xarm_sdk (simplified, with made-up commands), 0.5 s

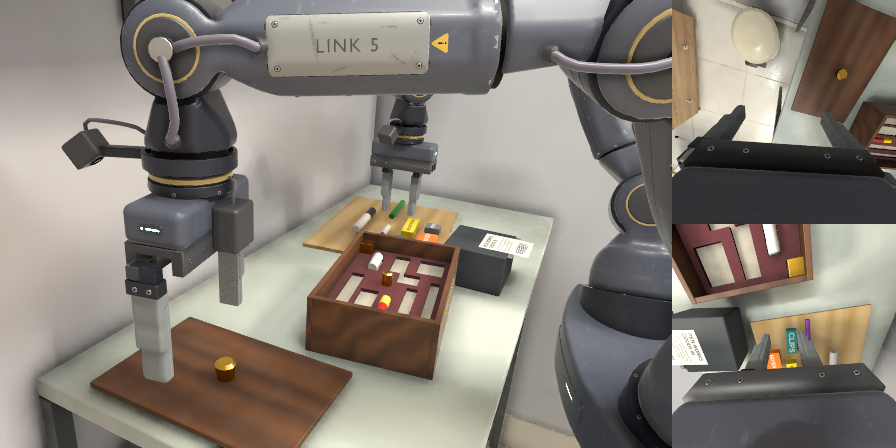R 471 -188 119, 0 0 -100, 99 -14 0, 38. L 562 378 177, 0 0 -100, 0 -100 0, 110. Base. Camera 361 716 416, 23 -91 -35, -96 -26 5
right.set_servo_cartesian([471.0, -188.4, 119.2, 180.0, -0.3, 81.7])
right.set_gripper_position(297)
left.set_servo_cartesian([562.0, 378.2, 176.8, 179.9, 0.1, 0.0])
left.set_gripper_position(850)
base.move(0.0, 0.0, 0.0)

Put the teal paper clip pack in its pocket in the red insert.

right.set_servo_cartesian([475.2, -246.6, 67.4, 180.2, 0.1, 79.8])
left.set_servo_cartesian([562.2, 377.7, 177.0, 180.0, 0.0, 0.0])
base.move(-0.2, 0.1, 0.0)
